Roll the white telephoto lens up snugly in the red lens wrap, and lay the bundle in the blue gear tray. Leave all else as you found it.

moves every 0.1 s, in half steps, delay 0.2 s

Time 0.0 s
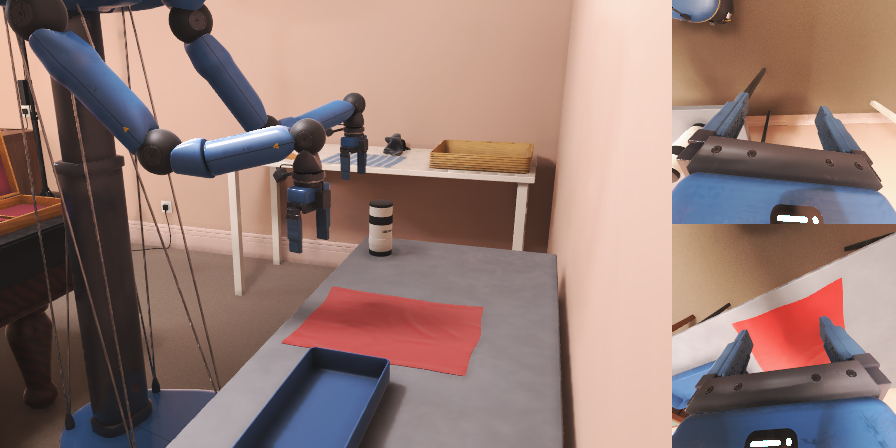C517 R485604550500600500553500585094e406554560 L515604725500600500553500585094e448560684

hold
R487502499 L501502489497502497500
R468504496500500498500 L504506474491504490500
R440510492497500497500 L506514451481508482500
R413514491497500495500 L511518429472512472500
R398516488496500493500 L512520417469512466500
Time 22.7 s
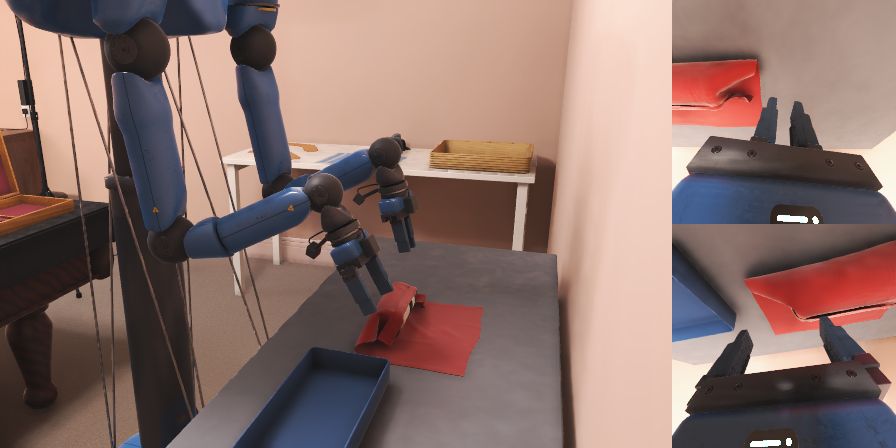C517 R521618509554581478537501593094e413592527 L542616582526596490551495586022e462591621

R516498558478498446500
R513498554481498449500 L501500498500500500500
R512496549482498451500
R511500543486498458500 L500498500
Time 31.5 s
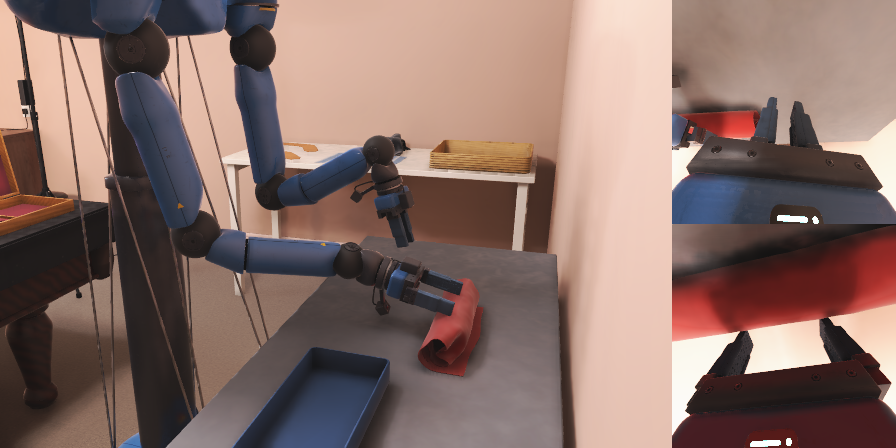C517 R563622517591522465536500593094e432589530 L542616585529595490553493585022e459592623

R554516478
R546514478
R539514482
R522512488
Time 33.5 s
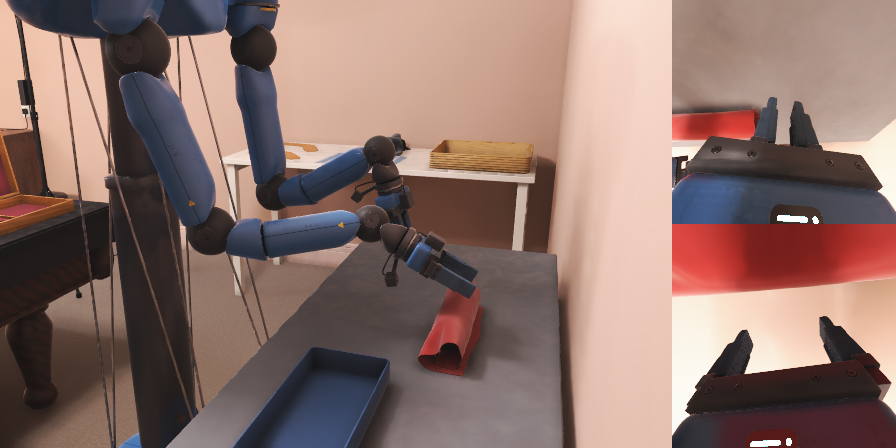C517 R566613515584548475522511597094e437588528 L542616585529595490553493585022e459592623

R491506506472456536500
R489508505472458536500
R491508504474458535500
R491510504474458535500
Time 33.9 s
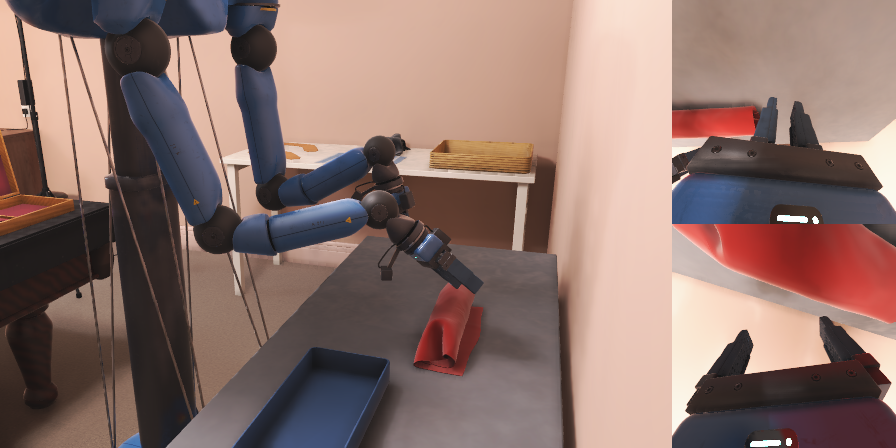C517 R564615517573568491480534592094e443586526 L542616585529595490553493585022e459592623

R490512502472458536500
R490510500472456536500
R489510499472458536500
R489508499472458536500
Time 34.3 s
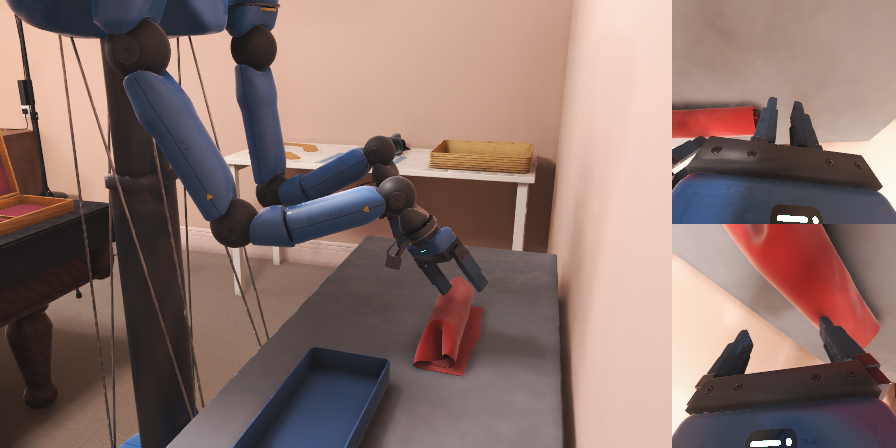C517 R562617518554584496442540571094e452582525 L542616585529595490553493585022e459592623

R488508501473460533500
R490506500478466528500
R493504498484476520500
R496500499491486513500
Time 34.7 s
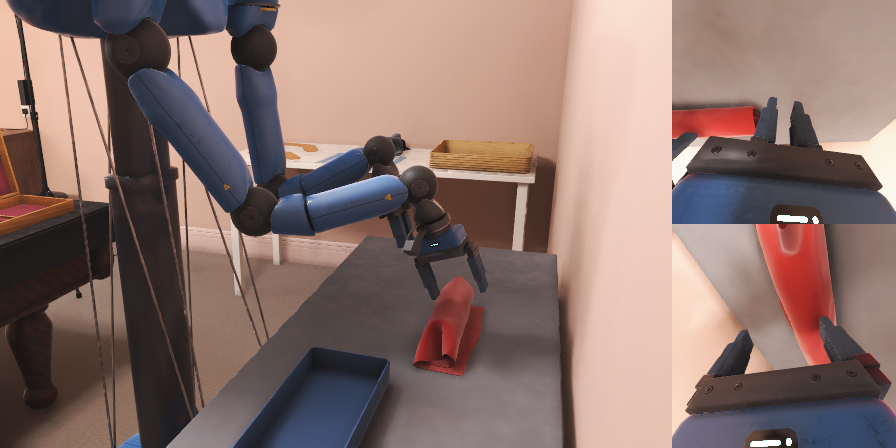C517 R560619518535593492418535545094e460577525 L542616585529595490553493585022e459592623

R498500500495494505500
R498500500499498502500
hold
hold
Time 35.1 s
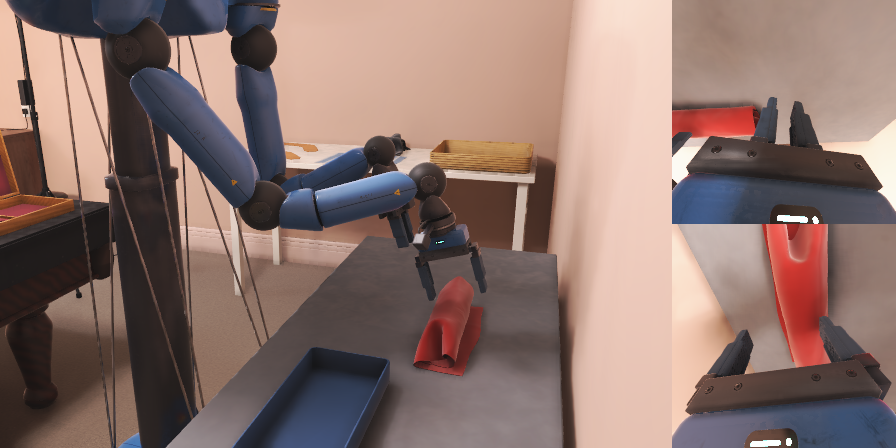C517 R559619517528595489411530535094e464575526 L542616585529595490553493585022e459592623

R500498500506508490466 L510500483497510497500
R499496502512516483500 L520500464493522496500
R497494503518524475500 L531498443486534493500
R497490503525532467500 L542498428481544490500
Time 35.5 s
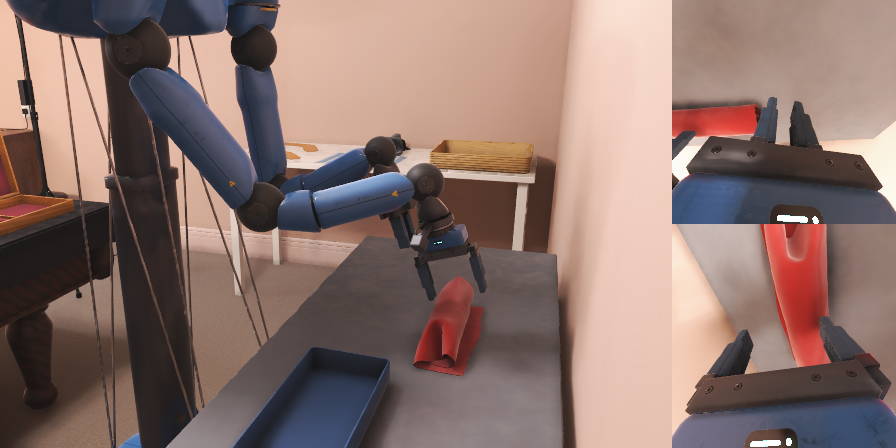C517 R559619518533594492415534541094e461577525 L544616581530594485559494580022e461591622

R494490501528536462500 L548498418481550488500
R494490501526536463500 L547498416479552489500
R494492501526534463500 L545498417478552487500
R494492501527534460500 L546496419478552487500
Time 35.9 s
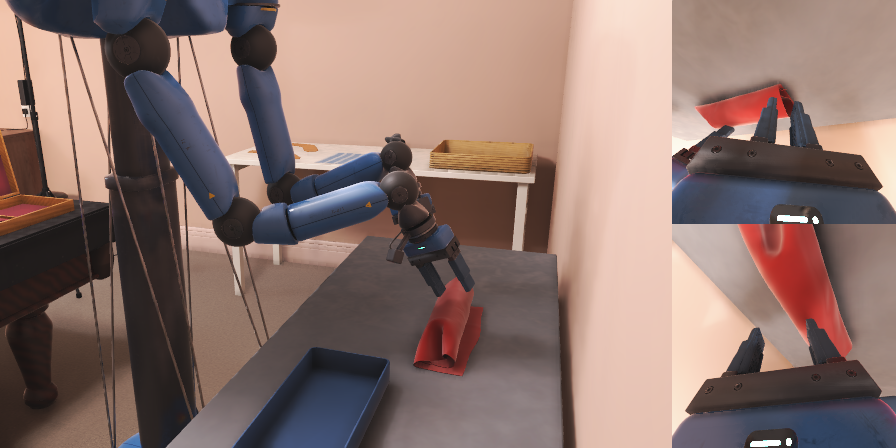C517 R558617518553585497436542565060e451582525 L553616566528589465581498559022e467590619

R494492500527536460500 L546496419479552489500
R494494500526536463500 L545496417479552489500
R494498500526536463500 L542498420479550489500
R493498498528536462500 L540498428481546488500
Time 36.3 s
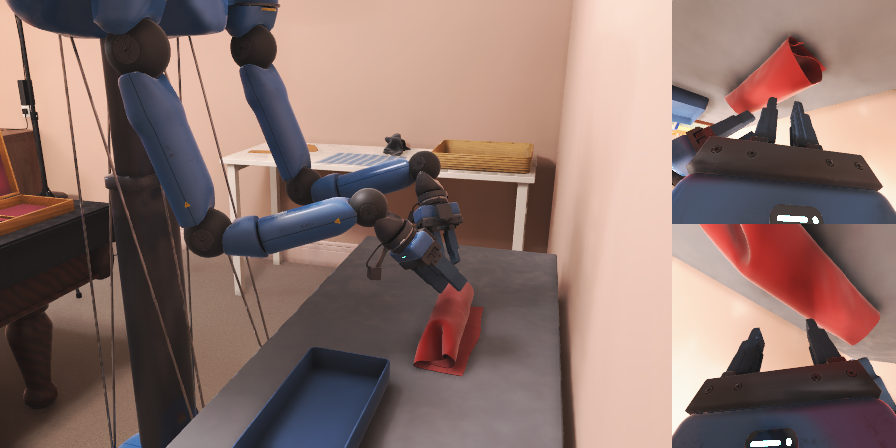C517 R557615518576564494474540588060e433589526 L564615545514579440598497519022e484584612

R491500496528536462500 L530496447485536491500
R489502497526536463500 L518496465490524494500
R491502496522532466500 L508498484495512495500
R493500498521528470500
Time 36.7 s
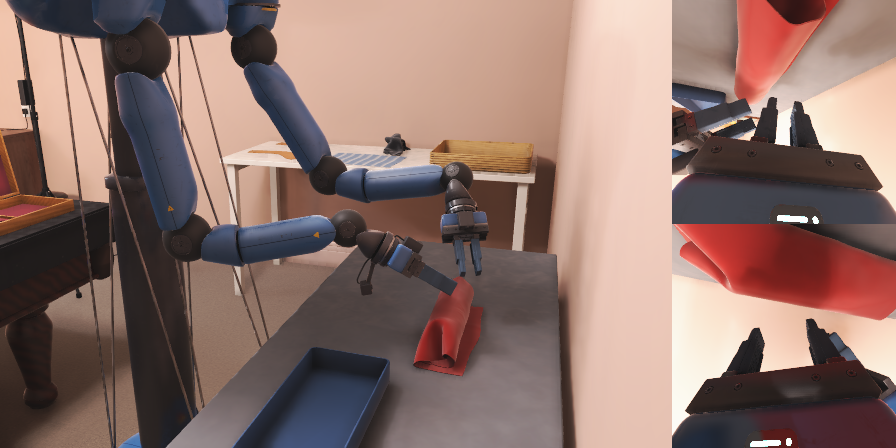C517 R555615517588543481509524597060e423591527 L570615533501571429599491492022e497576607

R493502496522526472500
R493506496518524475500
R497512497516518480500
R505520495507510488500
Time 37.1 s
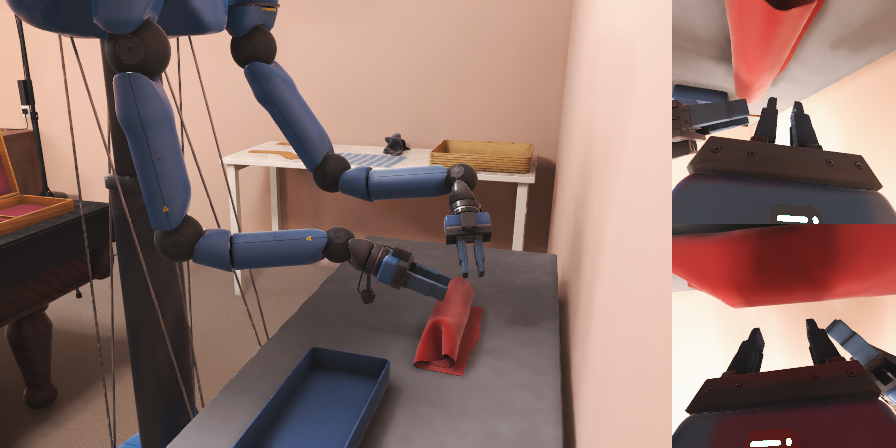C517 R553616517591528469531505595060e421592528 L571615533500570429599490491022e497576607

R507524494
R503516497
hold
R500498500
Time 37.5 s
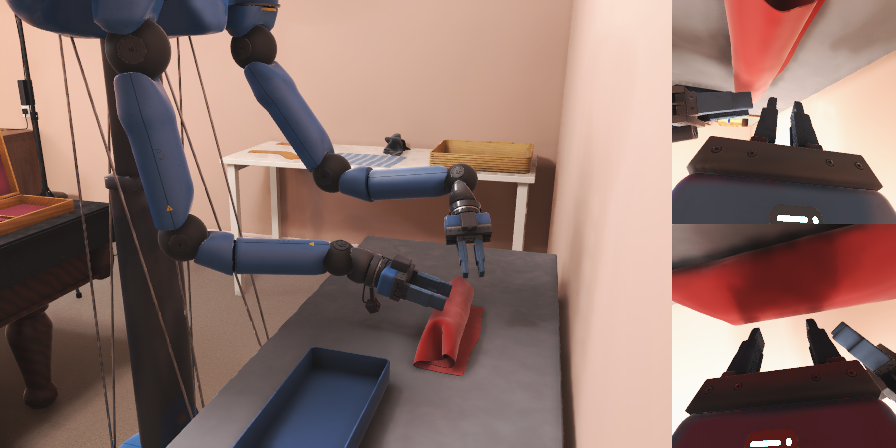C517 R554621516591524466535500594060e423591529 L571615532500570429599490491022e497576607

hold
R500502500
R500510500
R500510500
hold
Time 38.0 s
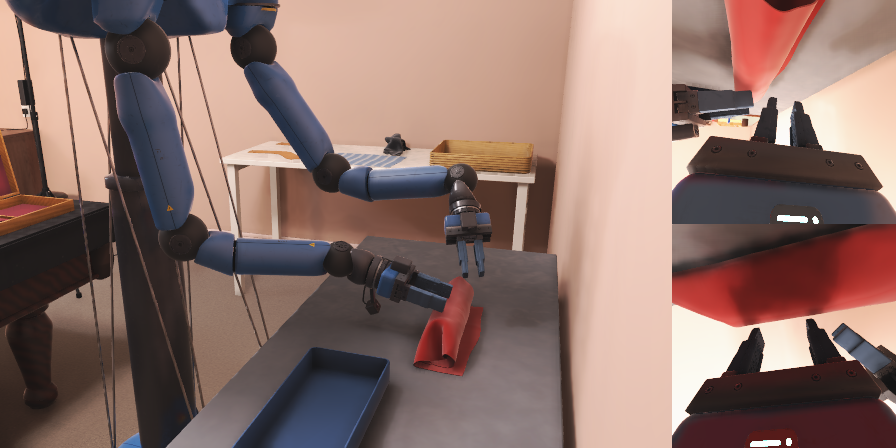C517 R554621516591524466535500594060e423591529 L571615533500570429599490491022e497576607

R498506500
R500508500
R507510496
R524512490
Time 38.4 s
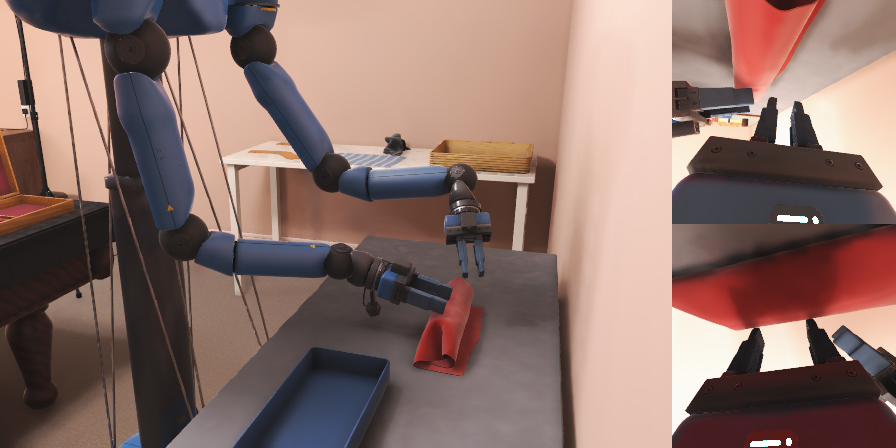C517 R554622516591523466535500594060e423591529 L571615533501570429599490491022e497576607

R541514484
R552516479
R556516478
R556516478
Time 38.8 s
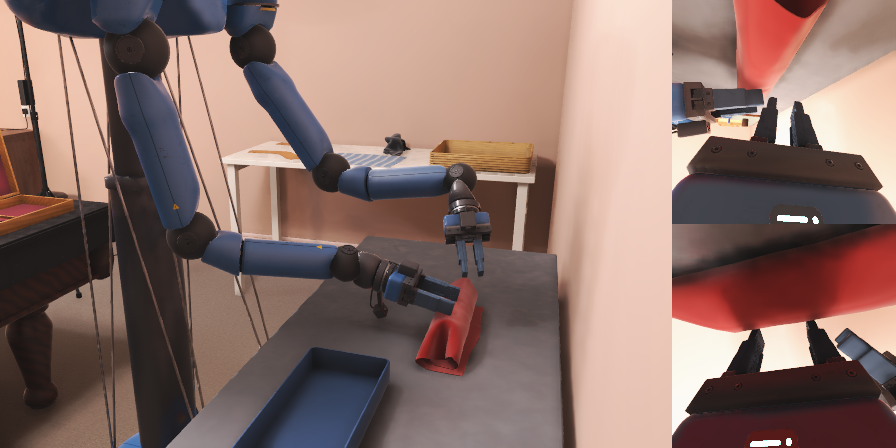C517 R561622513591522466535500594060e432590529 L570615533501570429599490491022e497576607

R552514477
R545514481
R535512485
R516510490
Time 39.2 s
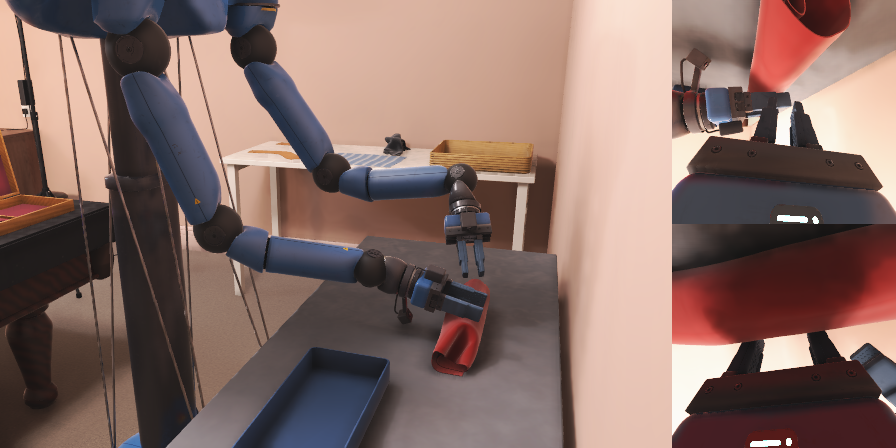C517 R573623509591523466535500594060e445585528 L571615533501570429599490491022e497576607

hold
hold
hold
R498508499
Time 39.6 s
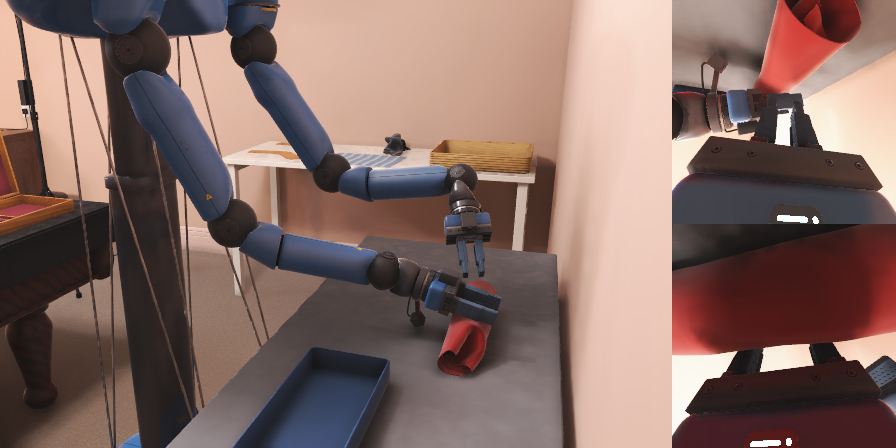C517 R577624508591523466535500594060e448584527 L571615533501570429599490491022e497576607

hold
hold
hold
hold
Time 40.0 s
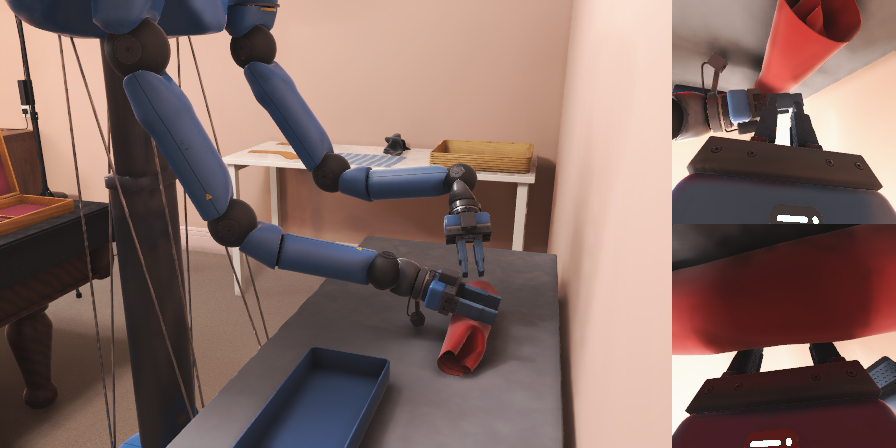C517 R577624508591523466535500594060e448584527 L571615533501570429599490491022e497576607

hold
hold
hold
hold
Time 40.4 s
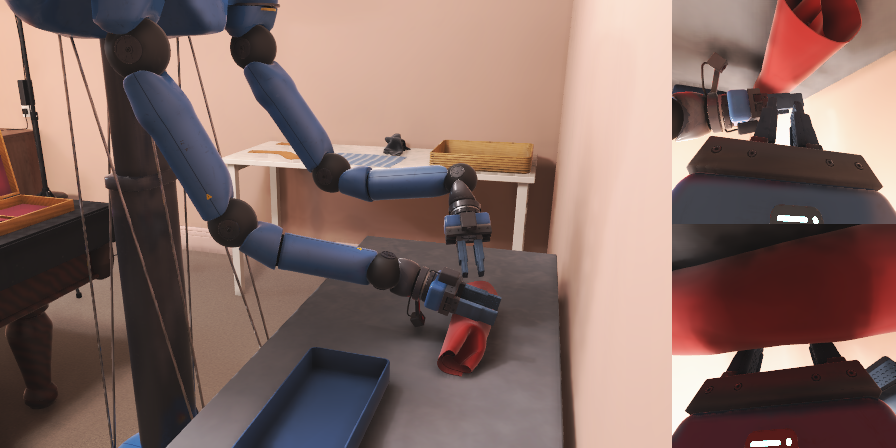C517 R577624508591523466535500594060e448584527 L571615533501570429599490491022e497576607

L501514485
L502528473
L501530471499500502500
L501526479
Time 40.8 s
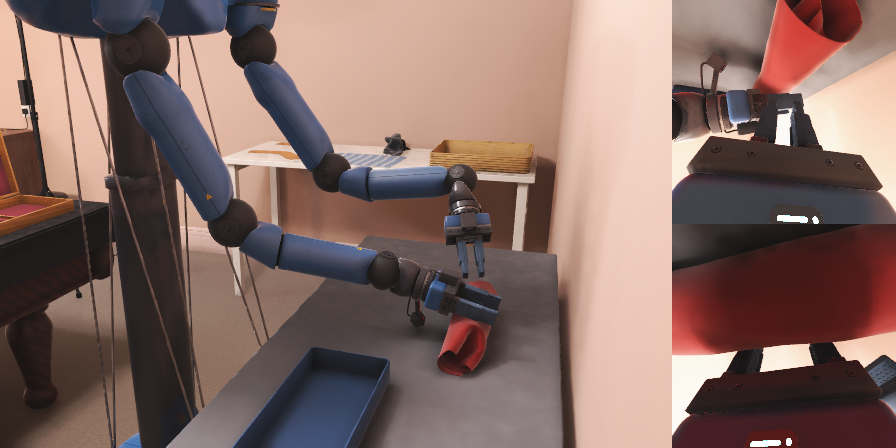C517 R577624508591523466535500594060e448584527 L571617531500570429599490491022e498575605

L500524490
L501520496
L502510500
L500504500
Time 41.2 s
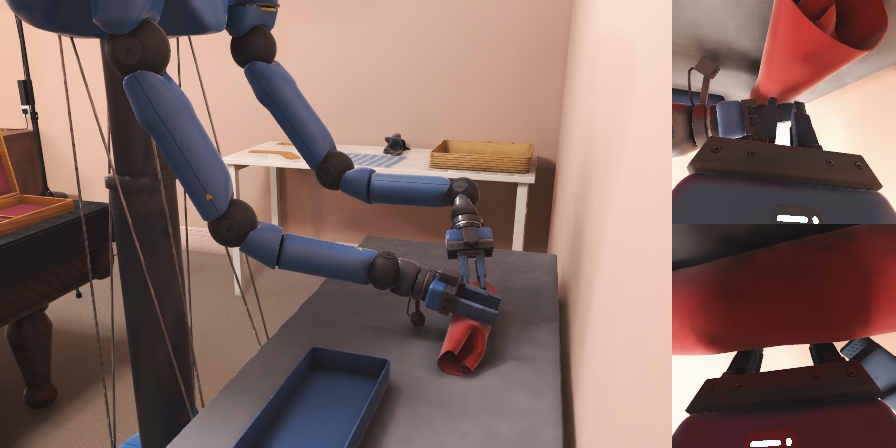C517 R577624507591523466535500594060e448584527 L571622527500570428599491491022e499574604

hold
hold
hold
R487484497502500501534
R474466494503502505500
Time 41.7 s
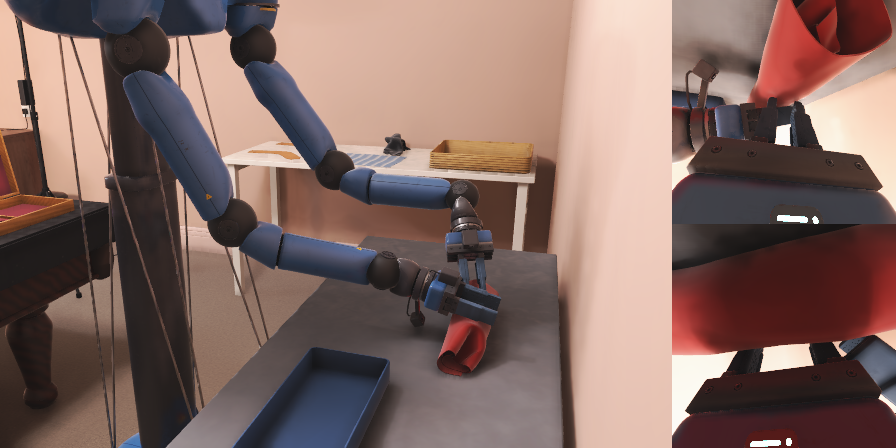C517 R577624508591523466535500594060e448584527 L571623527500569428599491491022e499574604

R468458494504502509500
R464464495506500515500
R464468495506498517500
R466472494507498519500
